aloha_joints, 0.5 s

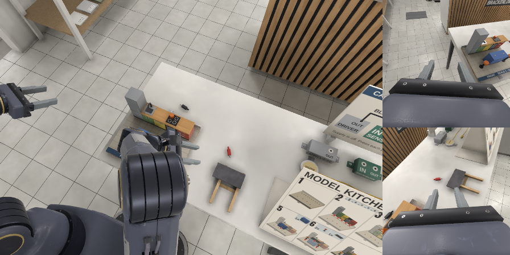R joints -35 51 -1 106 108 -75 146, 464 -121 952, 38 -69 -62, -87 -49 0, 40. L joints -19 17 -79 120 80 60 47, 417 398 1029, 77 -28 -57, -34 -94 0, 59. Torso joints 533. Base. Camera 237 -212 1687, 38 18 -91, 43 -90 0
[-0.334, 0.297, -1.377, 2.097, 1.390, 1.040, 0.821, 0.53, -0.616, 0.889, -0.010, 1.844, 1.889, -1.314, 2.549, 0.37, 0.533, 0.000, 0.000, 0.000]

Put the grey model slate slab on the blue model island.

[-0.335, 0.296, -1.378, 2.097, 1.389, 1.039, 0.821, 0.53, -0.446, 0.968, -0.098, 1.705, 2.012, -1.328, 2.606, 0.37, 0.533, 0.000, 0.000, 0.000]
